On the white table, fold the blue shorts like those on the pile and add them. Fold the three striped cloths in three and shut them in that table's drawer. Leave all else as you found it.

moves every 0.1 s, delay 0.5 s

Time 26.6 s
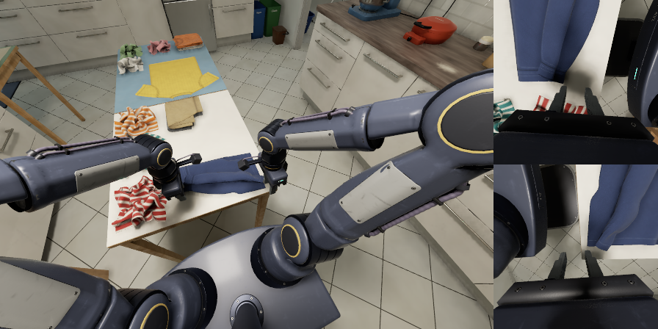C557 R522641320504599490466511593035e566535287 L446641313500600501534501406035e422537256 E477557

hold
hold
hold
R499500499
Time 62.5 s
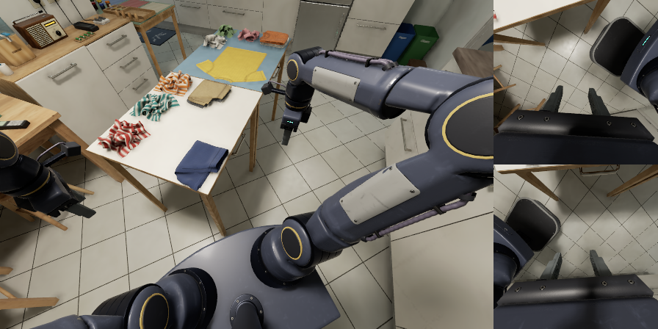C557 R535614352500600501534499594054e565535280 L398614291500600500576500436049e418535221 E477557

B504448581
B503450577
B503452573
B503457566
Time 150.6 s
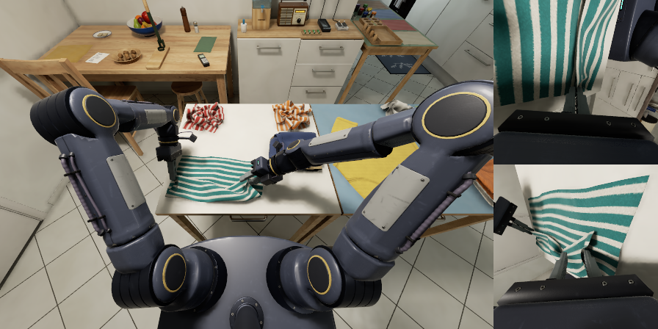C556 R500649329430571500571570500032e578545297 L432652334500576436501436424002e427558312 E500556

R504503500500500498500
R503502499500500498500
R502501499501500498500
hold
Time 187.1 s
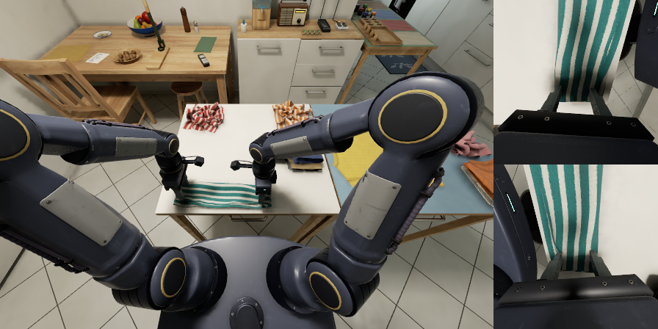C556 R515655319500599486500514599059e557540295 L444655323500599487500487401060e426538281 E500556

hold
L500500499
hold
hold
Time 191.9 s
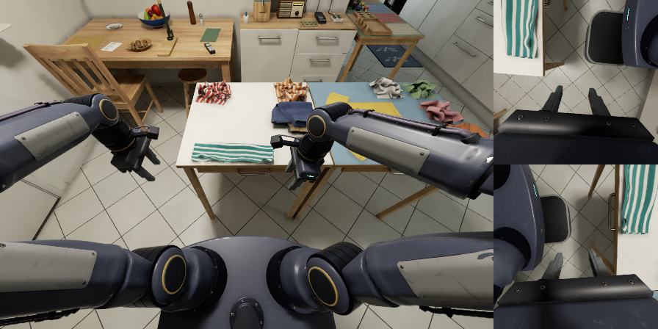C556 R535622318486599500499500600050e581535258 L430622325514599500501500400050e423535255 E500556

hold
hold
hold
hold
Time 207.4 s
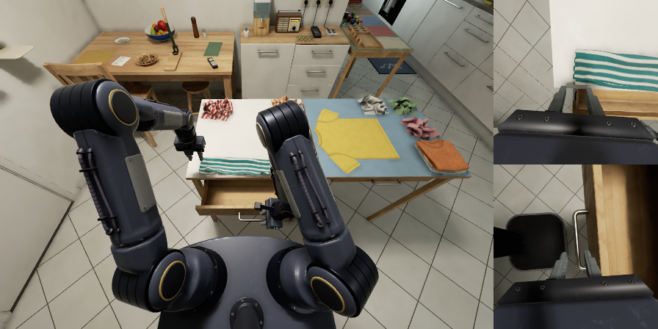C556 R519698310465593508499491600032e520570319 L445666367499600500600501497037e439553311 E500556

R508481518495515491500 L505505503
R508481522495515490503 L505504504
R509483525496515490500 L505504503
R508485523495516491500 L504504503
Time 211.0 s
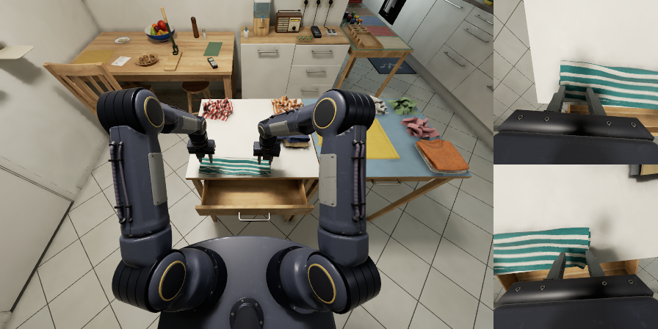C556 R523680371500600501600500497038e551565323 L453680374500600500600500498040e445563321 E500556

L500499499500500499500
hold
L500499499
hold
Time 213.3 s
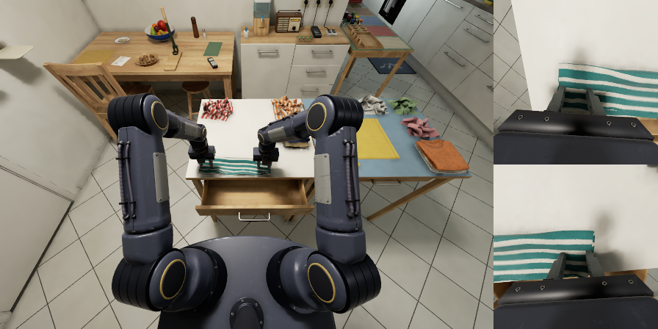C556 R523689371499600500600501498038e550570326 L452689373500600500600500497040e444569325 E500556

hold
hold
R501500499 L501500499
R501501499 L501501499
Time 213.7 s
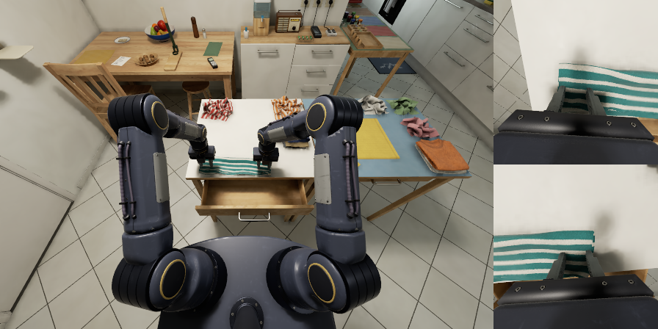C556 R523688371499600500600501497038e549570326 L452688373500600500600500497040e444569325 E500556

R500502499
R500502499 L500502499
R500502499
R500502499499500500495 L501501499500500500494
R499503499 L502502499
R498502499500500500490 L503502499500500500490
R496502499 L504502499500500500493
R495502499500500500490 L505502499500500500490
R495502499 L505501498
R495502499500500501500 L506502498500500499494
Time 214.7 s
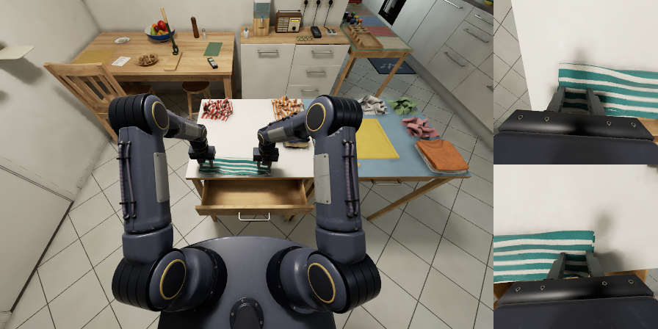C556 R523689371500600500600500498038e549571327 L452689373500600500600500497040e445569325 E500556

R495502499500500501490 L506502499
R495502498500500501490 L506501499500500499492
R495502498500500501490 L505502499500500500492
R495502498 L505502498500500500495
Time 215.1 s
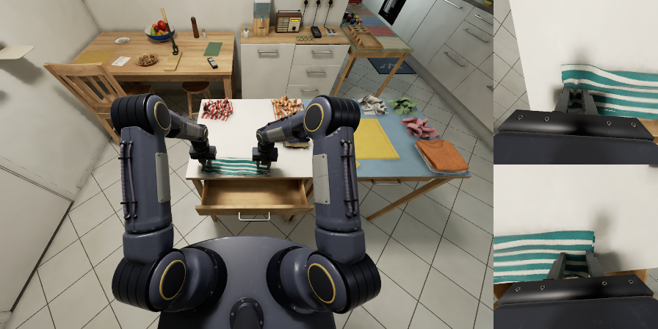C556 R522689371501600500600499497038e548571327 L453689374499600500600501497021e446569325 E500556

R496502499500500501490
R498502499500500500490
R499502498500500500490
hold
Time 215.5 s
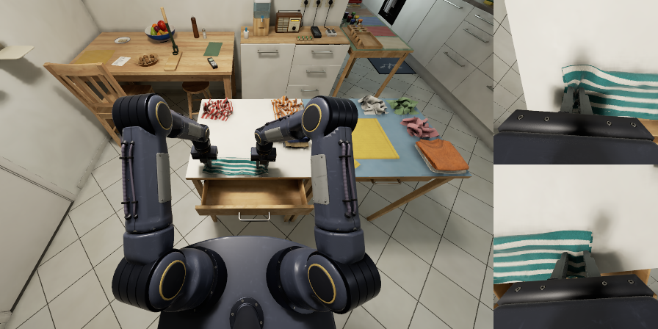C556 R520689371500600500600500497029e547571327 L455689374500600500600500497005e446569325 E500556

hold
hold
R499502499499500501492
R499502499499500501495
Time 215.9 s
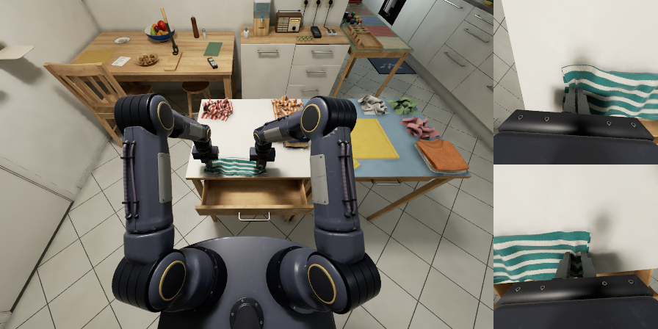C556 R519689371500600500600500497019e546571327 L456689373499600500600501497002e447569325 E500556

hold
hold
R499498498 L502497499
R499493498 L502492498
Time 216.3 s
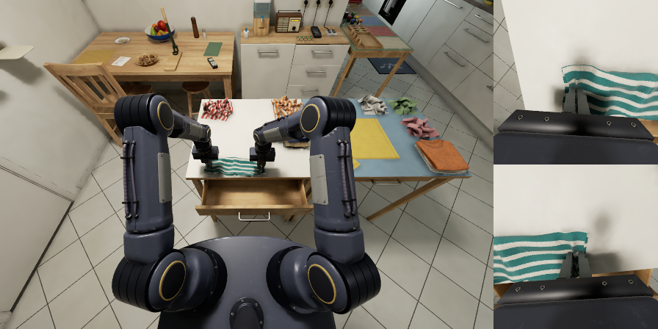C556 R519689371500600500600500497009e546571327 L456689373500600500600500497002e447569325 E500556

R499487499 L501487499
R500483499501500500500 L500484499
R500482499 L501482499500501499500
R500482499 L501482499
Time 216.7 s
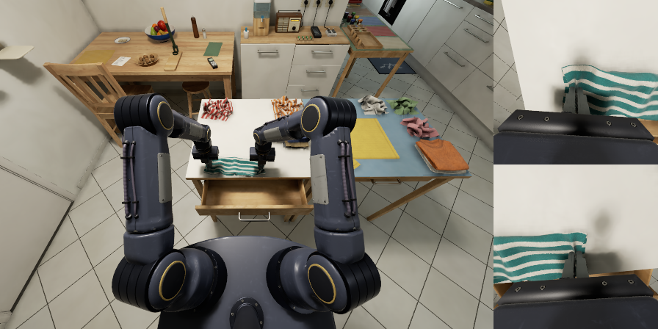C556 R519689371500600500600500497002e547571327 L456689373500600500600500497002e447569325 E500556

R499485499 L501485499
R500488499 L501488499
R500493499 L501493499
L500497499
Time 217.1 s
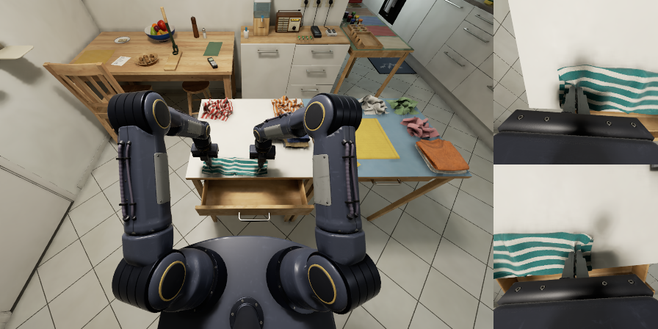C556 R519684371500600500600500497002e547568325 L456684373500600500600500497002e447566323 E500556

hold
hold
R501503499 L499503499
R501507499 L499507499
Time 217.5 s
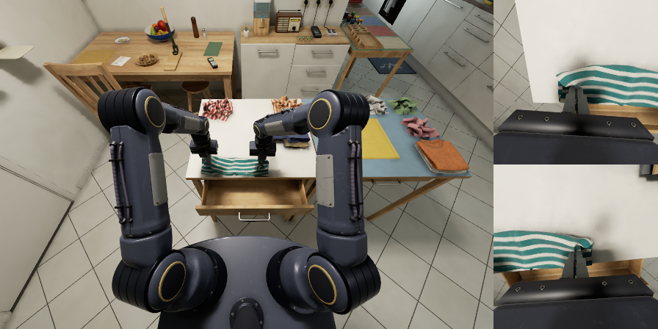C556 R518678371500600500600500497002e548565323 L457678373501600500600499497002e446562320 E500556

R502511499 L499511499
R501513499 L500513500500499501500
R501514499 L499513500
R501513500 L499512499
R501511499 L499511498
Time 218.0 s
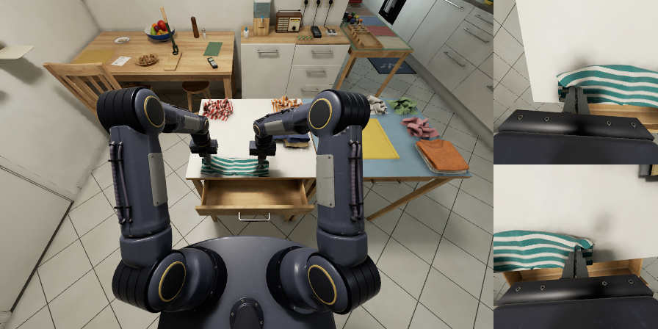C556 R518678371500600500600500497002e548565323 L456678373501600500600499497002e446562320 E500556

R501509499 L500509499
L500506499
hold
hold
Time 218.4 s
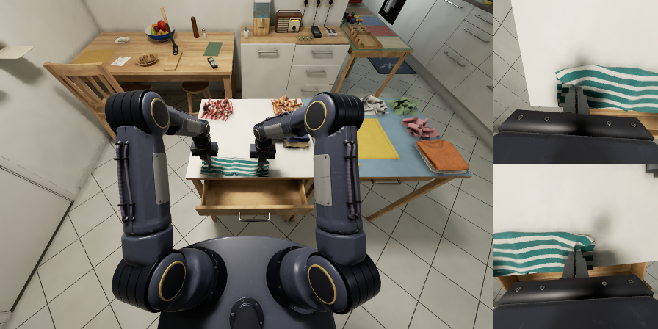C556 R519683371500600500600500497002e547568324 L456683373500600500600500498002e447565322 E500556

hold
R500500499
R500501499 L500500499
hold
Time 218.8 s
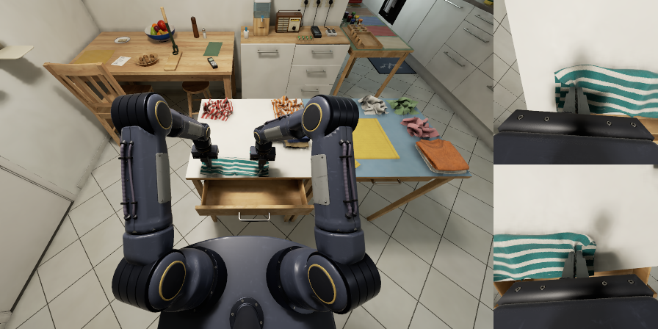C556 R519687371500600500600500497002e547570326 L456687373500600500600500498002e447568324 E500556

R500501499 L500501499
R500501499500500500507 L500501499500500500510
L500500499500500500507
hold
hold
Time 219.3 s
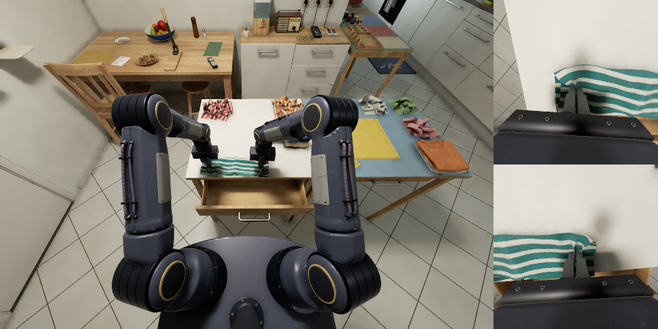C556 R519688371500600500600500497002e547570326 L456688373500600500600500498002e447568324 E500556

hold
R500499499500500500497 L500498499
R500498499
hold
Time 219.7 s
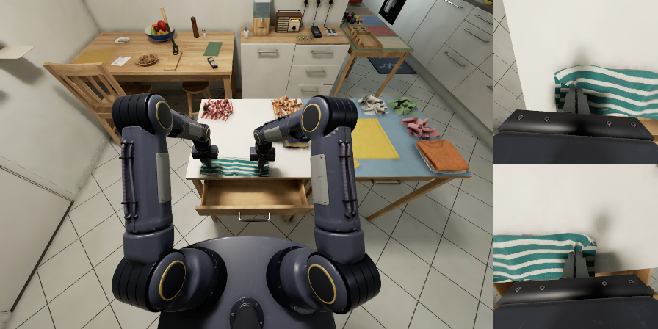C556 R519688371500600500600500497002e547571326 L456688373500600499600500498005e447568324 E500556

R501499499500500500511 L500500499500500500508
R503500499 L498501500
R505501499500500501521 L496502500500500500516
R506501499 L495501499500500499500
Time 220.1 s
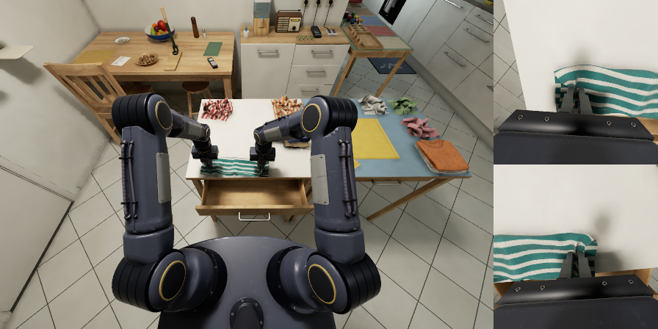C556 R519688371500600500600500497009e547571326 L455688373500600500600500498008e447568324 E500556

R505501499500500501517 L495501499501500499521
R505501499 L495500499
R505501499500500501508 L495501499500500499509
R506501499 L495501499
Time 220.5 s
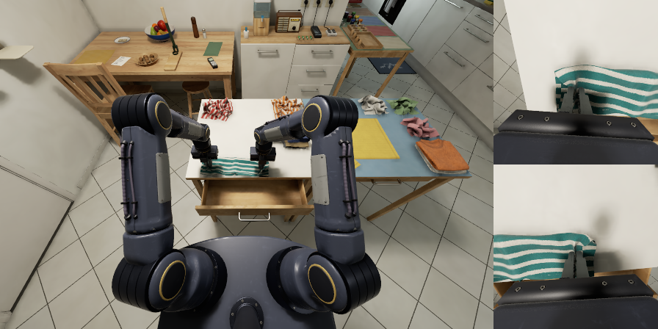C556 R520688371500600500600500497008e547570326 L455688373500600499600500498008e447568324 E500556

R506501499500500501508 L495501499500500499508
R506501499 L495501499
R506502499500500500508 L494501499500500499508
R506502499 L495501499
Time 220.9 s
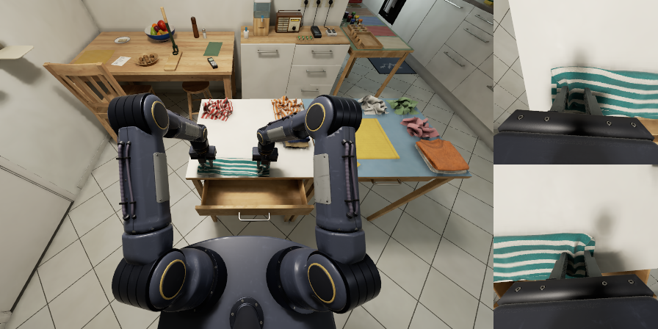C556 R522689371498600500600502498038e549571327 L453688373501600500600499497038e445568324 E500556

R507501498500500501509 L495501499500500499508
R507501498 L495501499
R505500499 L495501499
R505500499 L494502499500500499500
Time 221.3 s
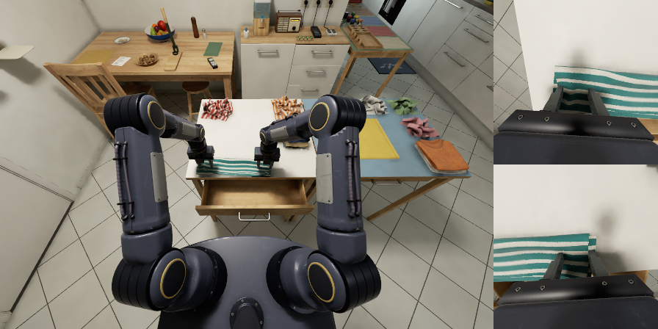C556 R523689371497600500600503498054e551571327 L451688373502600500600498497054e442569325 E500556

R505500499500500501500 L495501499
R503501499
hold
L499501499
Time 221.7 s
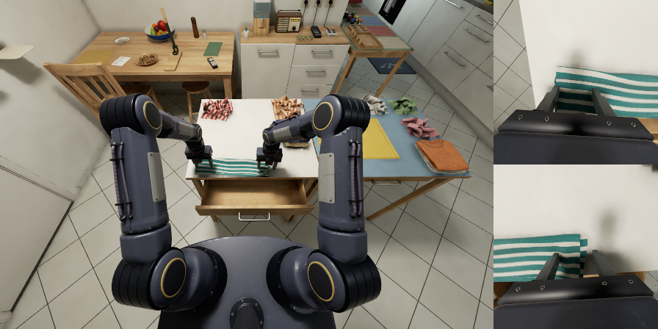C556 R526689371496600500600504498064e553570327 L449688373503600500600497497063e440569324 E500556

hold
hold
hold
L499497499
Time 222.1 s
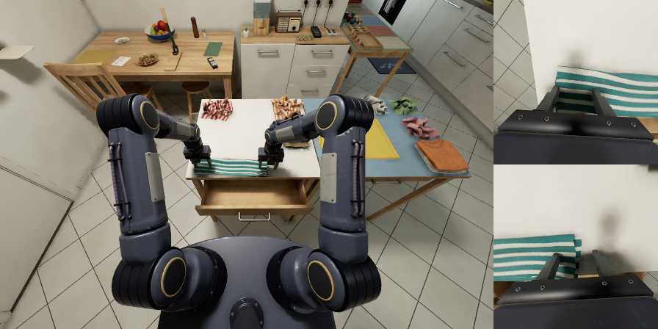C556 R527689371495600500600505498064e555570327 L448688374504600500600496497063e439569324 E500556

L499496498
L498494498
L497494499499500499496
L494496500
L491499500500500500494
L489499500
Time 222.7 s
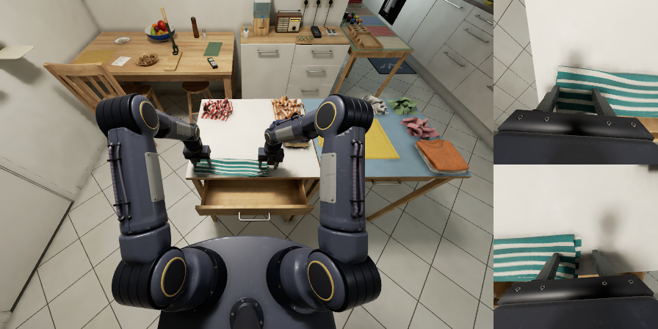C556 R527689371496600500600504498064e555570327 L447688373504600500600496498063e439569324 E500556

L490499500
L493501500
L497503500
L499504500
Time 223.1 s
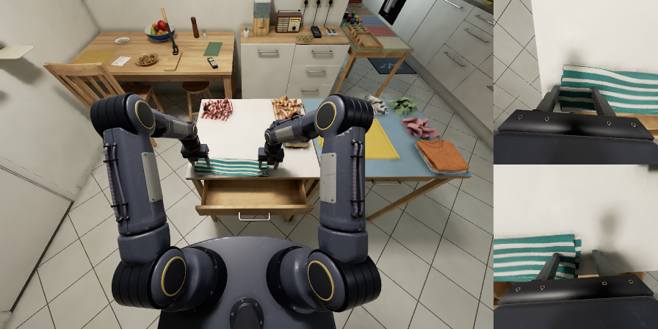C556 R527689371496600500600504498064e555570326 L445686373505600499600495498063e437568323 E500556

L500504499
L500502499
hold
hold
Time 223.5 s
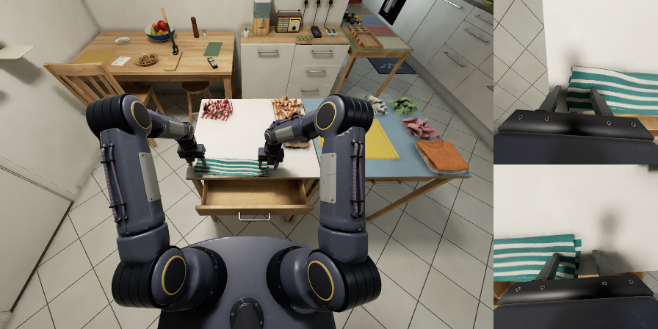C556 R527689371496600500600504498064e555570326 L442687374505600499600495498057e435568323 E500556

hold
L500500499
L500501499
R500502499 L501502499
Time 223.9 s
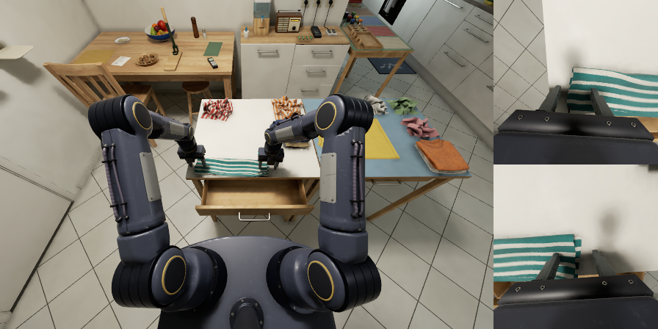C556 R527689371496600500600504498064e555570326 L441688374505600500600495498057e435569323 E500556

L501502499
R500502499500500500494 L501502499500500500495
L500503499
hold
L500502499
L501502499
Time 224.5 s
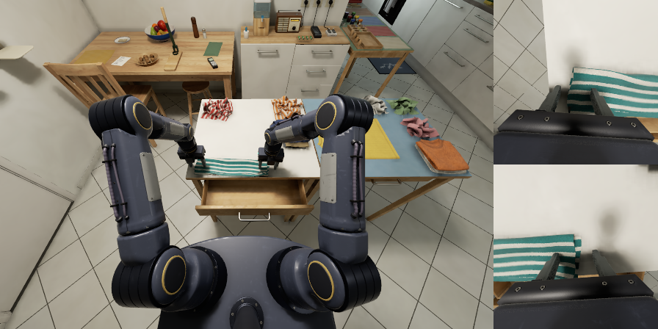C556 R527689371496600500600504498064e555570327 L441689374505600499600495498057e435570324 E500556

hold
R499502499500500500493 L502502499500500500494
R497502499 L503501499
R497502499500500500493 L503501499500500499494
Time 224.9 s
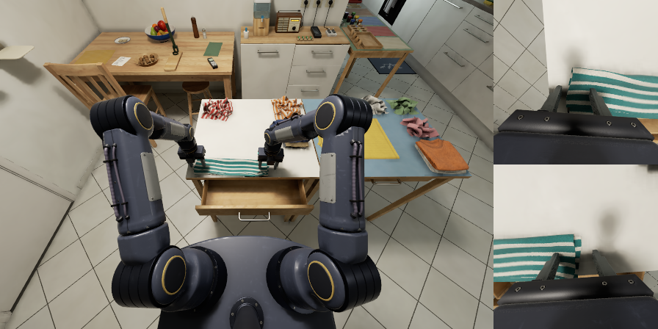C556 R527689371496600500600504498059e554571327 L441689374504600500600496498053e435570324 E500556

R496502499500500501500 L504502499
R497502499500500501494 L503502498500500499495
R496502499 L504501498
R497502499500500500493 L504501498500500500494
